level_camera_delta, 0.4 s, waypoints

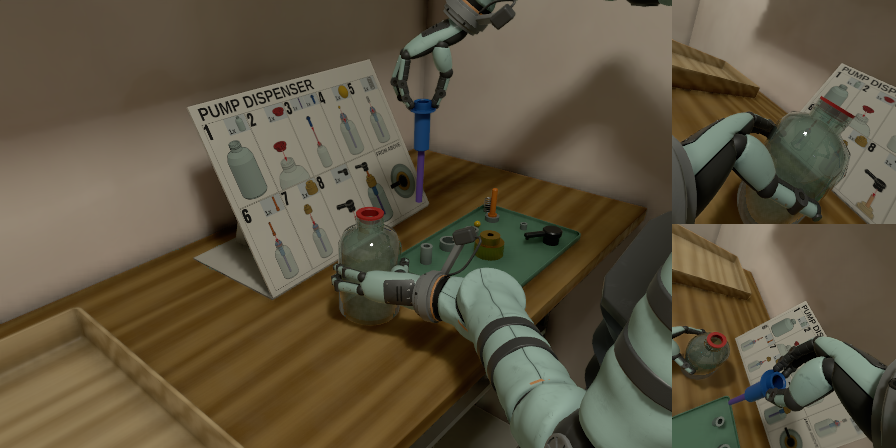R 120 220 827, 0 100 0, -98 0 19, 23, tips 12 21 104, 21 55 105, 5 58 106. L 36 433 717, -24 24 94, 97 0 25, 81, tips 13 17 99, 18 -82 106, 3 -81 107. Base. Camera 513, -1 45 89, 100 2 0

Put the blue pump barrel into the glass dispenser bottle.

R418456395499499500485t503521494i498491497m500490496 L499501499500500500490t499493502i500512501m501507500 B500500500
